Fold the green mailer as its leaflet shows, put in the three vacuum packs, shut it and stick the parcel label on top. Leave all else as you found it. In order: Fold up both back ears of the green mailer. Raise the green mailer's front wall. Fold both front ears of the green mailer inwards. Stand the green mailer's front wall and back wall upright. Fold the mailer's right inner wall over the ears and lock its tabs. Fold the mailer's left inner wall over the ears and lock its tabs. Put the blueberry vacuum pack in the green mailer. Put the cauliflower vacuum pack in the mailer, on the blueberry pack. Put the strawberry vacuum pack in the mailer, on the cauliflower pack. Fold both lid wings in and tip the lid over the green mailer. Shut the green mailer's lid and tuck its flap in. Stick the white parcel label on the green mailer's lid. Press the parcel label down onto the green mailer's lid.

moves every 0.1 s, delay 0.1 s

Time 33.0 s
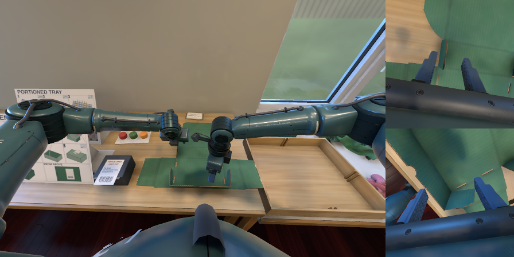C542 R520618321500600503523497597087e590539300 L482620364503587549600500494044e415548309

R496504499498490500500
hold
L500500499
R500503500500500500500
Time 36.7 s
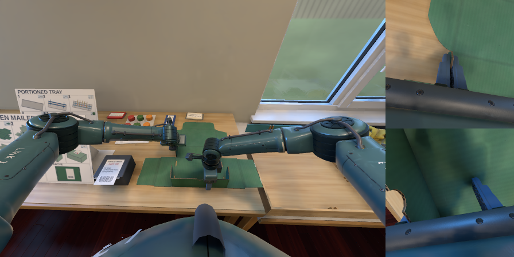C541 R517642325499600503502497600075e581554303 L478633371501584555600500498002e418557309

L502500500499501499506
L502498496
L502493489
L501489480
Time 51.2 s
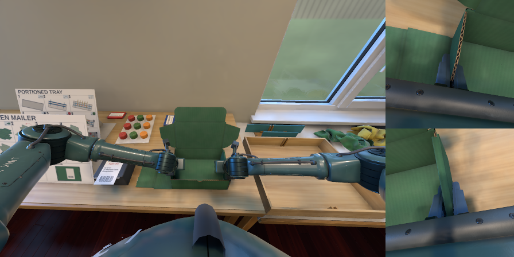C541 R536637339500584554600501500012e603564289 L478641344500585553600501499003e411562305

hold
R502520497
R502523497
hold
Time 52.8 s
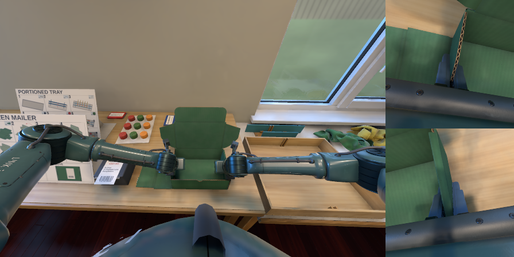C541 R536639339500586551600500500011e603564290 L478641345500585553600501499003e412562305

R499498502503499500504
R498494503
R500495503
R500496503502500500492
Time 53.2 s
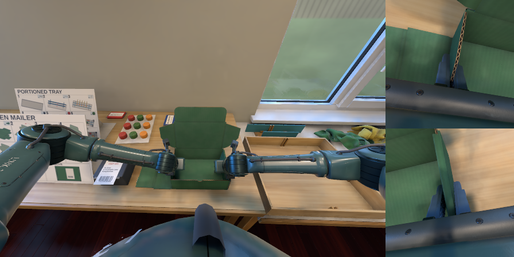C541 R535637338499586551600501500016e602562290 L478641344500585553600501498003e411562304

R501498502502500500492
R498497502
hold
hold
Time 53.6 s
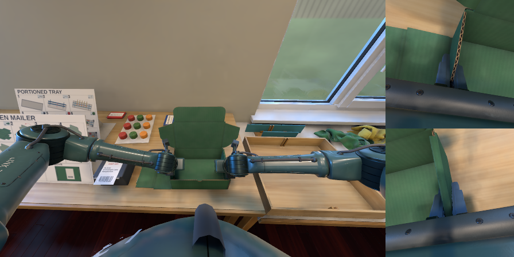C541 R536636338500585552600500499009e603562289 L478641344501585553600500498003e411562304

hold
R498500502
R499503501
R499506501
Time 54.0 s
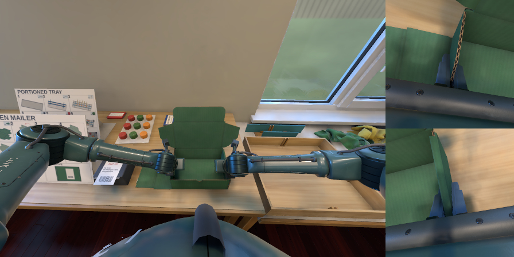C541 R536636338500585552600500499009e603562290 L478641344501585553600500498003e411562304

R499510500
R500512500
R500514499
R501516499
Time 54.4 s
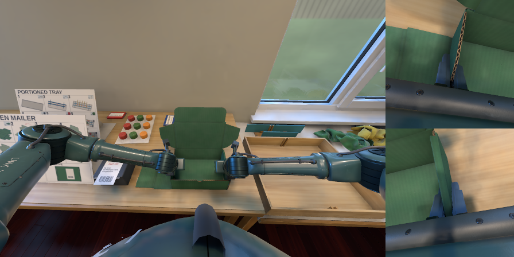C541 R536638339499585553600501500009e603563289 L478641344500585553600501499003e411562305

R500516499
hold
hold
R501519498
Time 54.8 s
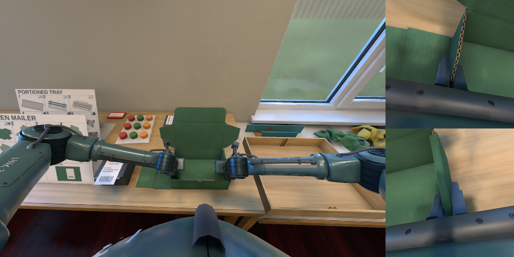C541 R536638339500584554600501500009e603564289 L478641344500585553600501499003e411562305

R501522498
R501523498
hold
hold
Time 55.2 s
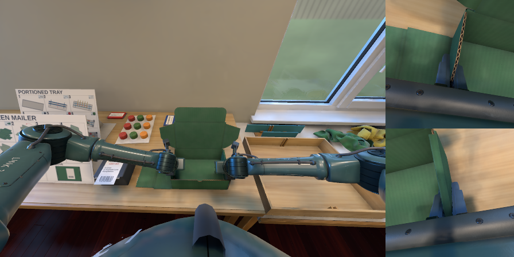C541 R536638339500585553600501500009e603564290 L478641345500585553600501499003e412562305

hold
R502523498
hold
R502524498
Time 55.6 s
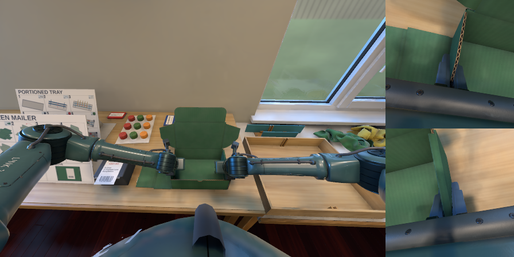C541 R536638339500585553600501500009e603564289 L478641345500585553600501499003e412562305

hold
hold
hold
hold
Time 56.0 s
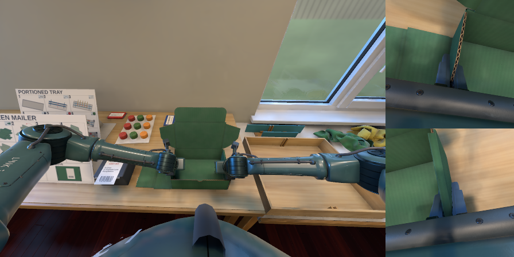C541 R536639339500585552600501500009e603564290 L478641345500585553600501499003e412562305

hold
hold
R502523498501499497500 L501509498500501499500
R503522498501499495500 L501509498499501499500
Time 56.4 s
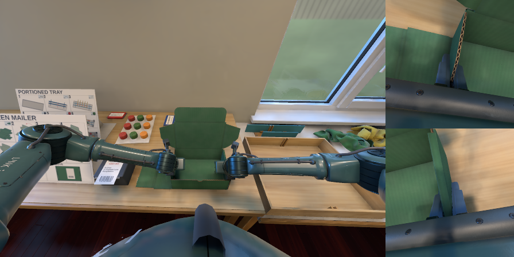C541 R536639339500585552600501500009e603564290 L478641345500585553600501499003e412562305

R503522499501499493500 L501509498498501499500
R504522499502500491504e487510505 L502508498497501499500
R504522499502500492500e487509505
R504522499502501493500 L502508499
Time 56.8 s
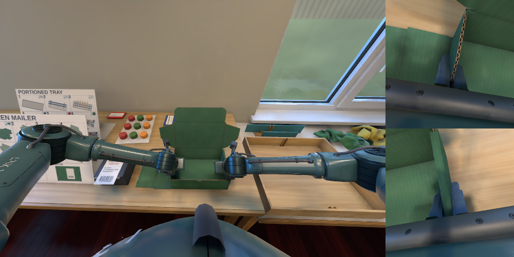C541 R536639339502586552600497502011e601564291 L478641345500585552600501499003e411562305

R503522499
R502522499503502495500
hold
R502522499
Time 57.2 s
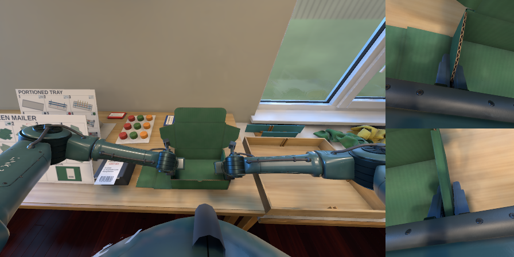C541 R537639339504586551600494503014e601563291 L478641345500586552600501499003e412562305

hold
hold
R502522499503502494503
R502522499503502491506
R502523499503503490500
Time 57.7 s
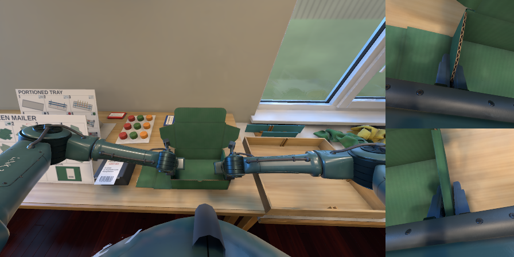C541 R537639339505586551600492503019e600563292 L478641345500586552600501499003e411562305

R501523500504503490500
hold
R501523499504503494500
R502523499504503495497
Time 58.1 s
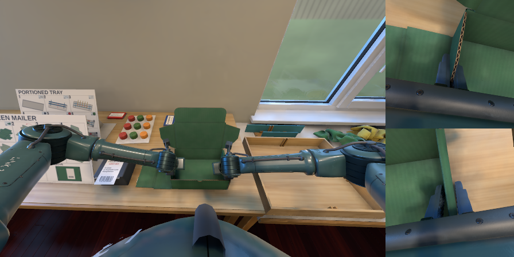C541 R537639339511586551599485504020e597563293 L478642345500586552600501499003e412562305

R501522499504503496509
hold
R501522499504503496490
R501522499504503496509
R501522499504502495510
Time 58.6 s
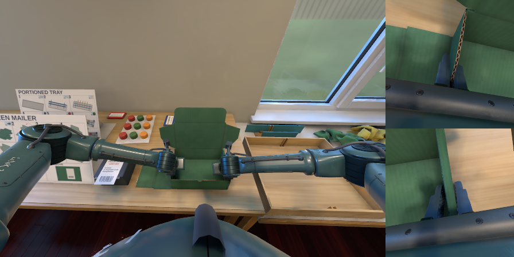C541 R537639339511586551599485503019e597563293 L478642344500586552600501499003e411562305

hold
R501522499504502496491
hold
hold
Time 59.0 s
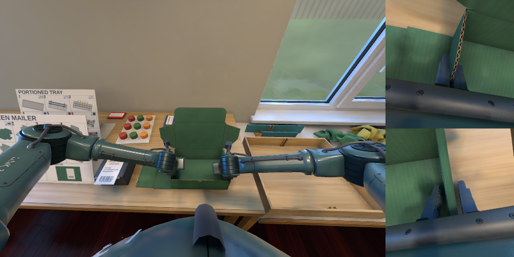C541 R537639339512586550599484503026e597563294 L478642344500586552600501499003e411562305

R501524500
R500525500
hold
hold
R500502502499500500500 L500502502499500500500
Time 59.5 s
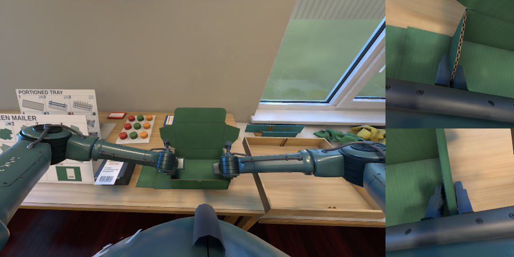C541 R537640339512586550599484503020e597564294 L478642345500586552600501499003e411562305

hold
R501502505504501498500
hold
hold
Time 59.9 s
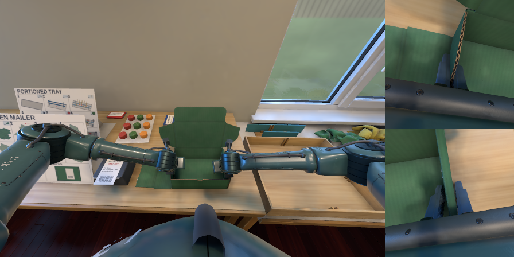C542 R537639338510587548599486504020e598563292 L477641344499586551600501499003e411561304

L501502500
R501505499502501499497 L501502500500501500513
R500504499503501503500
R500504498504502506500
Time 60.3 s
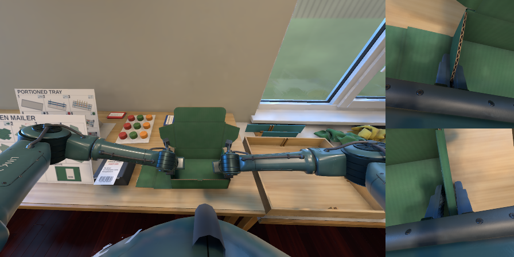C541 R537639339510586549599486504020e598563292 L477641344499586551600502499003e411562304

R501504498505503508500
R501504498505502508491
R502505498504501504491
R502506498502500501494
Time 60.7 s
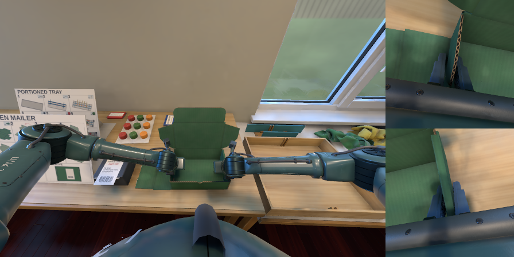C541 R536638338502585553600497500011e602564289 L478642344500586551600501498016e412562304

R503506500502501499495
hold
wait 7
L500502501
hold
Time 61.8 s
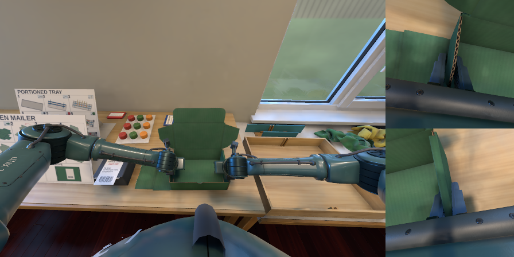C541 R535638338499585553600500501009e603564289 L478642344500586551600501498016e412562304

hold
R504510499502501498507
R504515499
R505519498
R506522498502501498507e496509499
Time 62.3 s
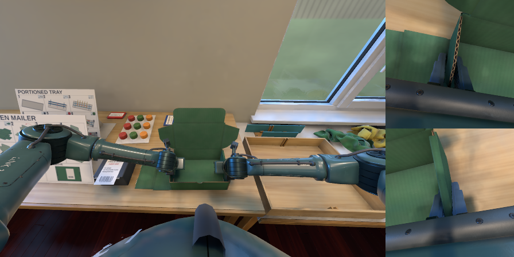C541 R535638339499584554600500501009e603565289 L478642345500586551600501498016e412562305

R506524497
R506524497
R506524497
hold
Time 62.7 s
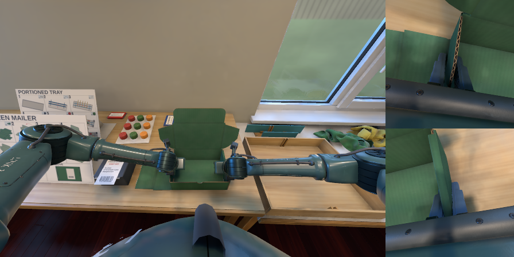C541 R536639339499585553600500500010e602565289 L478642345500586552600501498016e412562305

hold
R507523498502501495500 L500502501502499500500
R507522498502501493500 L500502500505499500500
R508522498503501491500 L501503499506500500500
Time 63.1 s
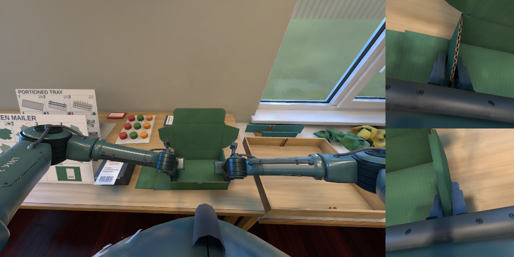C541 R536639339500585553600499501010e602564290 L478642345499585553600501499016e412562305

R508522498503501490510 L501504497506500500500
R508522498503502490503 L501505497504500500500
R508522498503503491500 L500504498
R506522498
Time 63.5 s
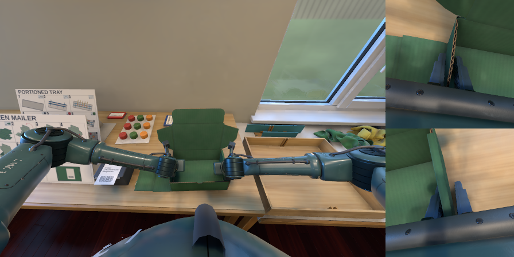C541 R536639339505585553600493503017e600564291 L478641345499581558600501499016e412564304

hold
hold
R504516498503502500497 L500498499499498499503
R501510498503501505485 L501490498497496498500
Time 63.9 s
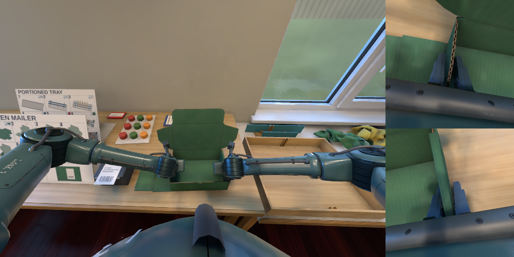C541 R536639338503585553600494504014e600564291 L478641345499581558600501499016e411564304

R501505499 L500476497496497499500e495485502
R501501500505501499500 L498465495493499500500e492475503
R501500500 L496460490484500500500
R503501500 L493461487474501500511
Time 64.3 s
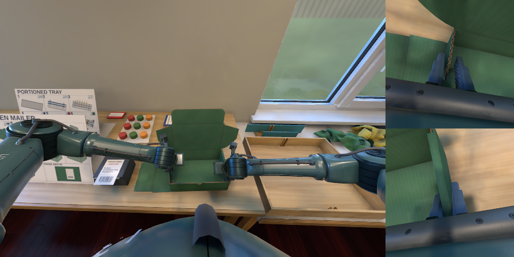C541 R535638337498585553600500503009e602564289 L477630342499587550600500503019e409558304

R511502500503503498500 L483471492465506498500
R521503500501506498500 L472484500462511494500
R526503500501507498500e510497493 L465497504473509492500
R526503499501507498500 L461509504488504493500
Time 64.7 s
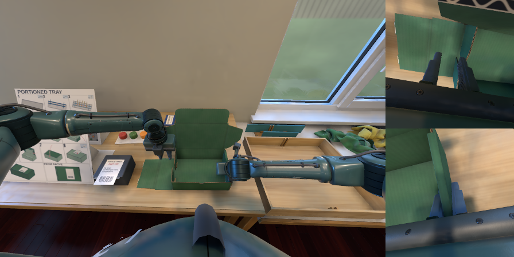C541 R539638337501584554600500498009e604565287 L469620339506600504600494494030e403548302

R520505499 L456519503497501495500
R512507500 L455522503500500495500
R506508500 L469516502
L487507501
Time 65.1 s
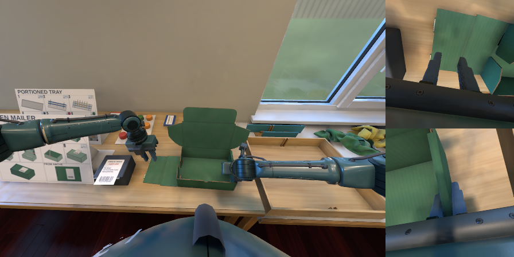C541 R544638337504585553600500493009e608564285 L451627340514599499599486493030e392550293

hold
hold
hold
hold
hold
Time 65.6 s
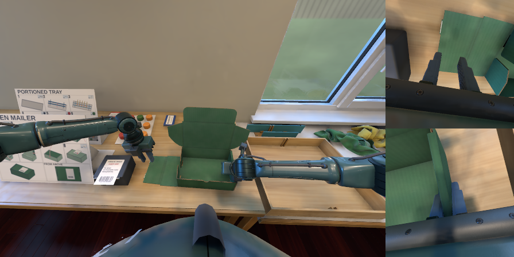C541 R544639337504585553600500493009e607563285 L450628340514599499599486493030e390551292

L502500501
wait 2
L500500500
hold
L499506500
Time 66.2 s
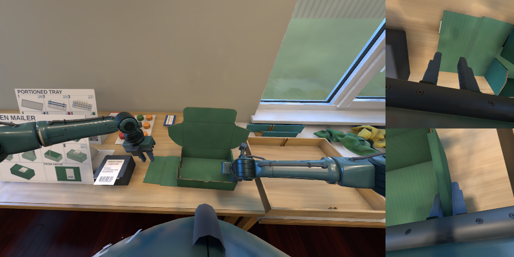C541 R544639337504585553600500493009e607563285 L450628340514599499599486493030e390551292

L497518500e502504501
L495529500e504509502
L494533500e504512501
L495530500e504512501
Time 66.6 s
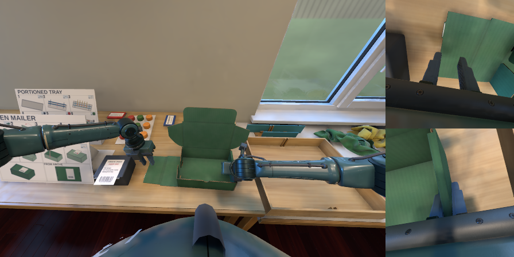C541 R544639337504585553600500493009e607563285 L449636340514599499599486493030e391553292

L499522500
L503514500
L507506499
L509504499
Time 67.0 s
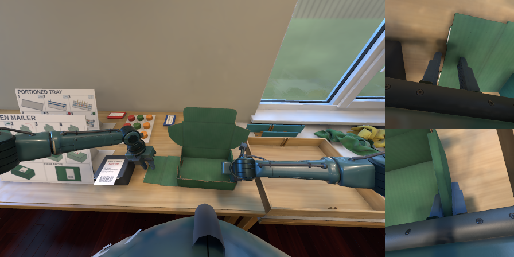C541 R544638337504585553600500493009e607564286 L448643340513599499599487493030e393556293

L512504499
L514501499
L512495499
L510488499
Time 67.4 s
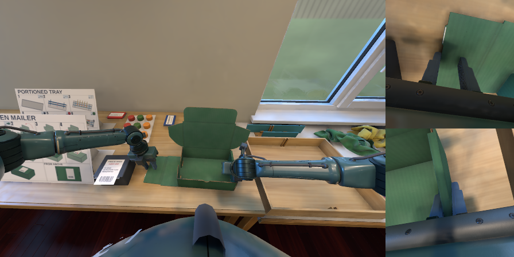C541 R544639337504585552600500493009e608563285 L450643340512599499599488493031e394557294

R503506501504500498500 L511481499
L513479498
L517478498
L520480498
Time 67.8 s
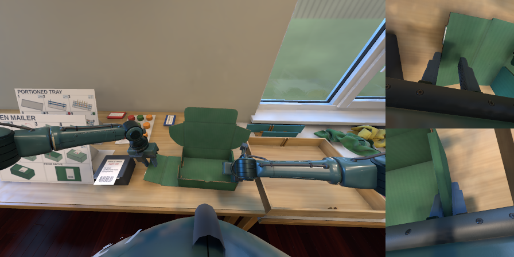C541 R545639337504585552600500493009e608563285 L452636340512599500599488493031e393554294

L522483498
L523487497
L521490498e508494508
L517492499e509495508
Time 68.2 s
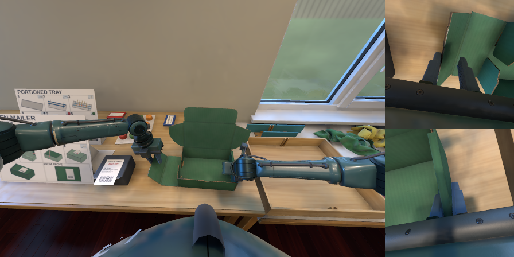C541 R545639337504585552600500493009e608563285 L459629339513599499599487493030e395552296

L511495500
L504499500
hold
hold
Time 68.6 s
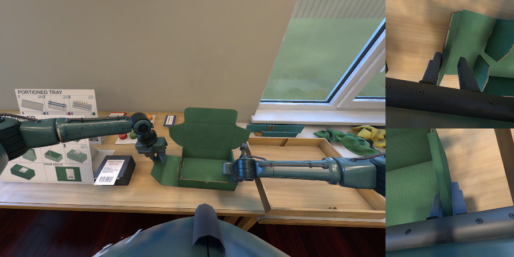C541 R545639337504585552600500493009e608563285 L463628339514599499599486493030e397551298

L498491501500501500470
L492484502
L475492504
L459509505
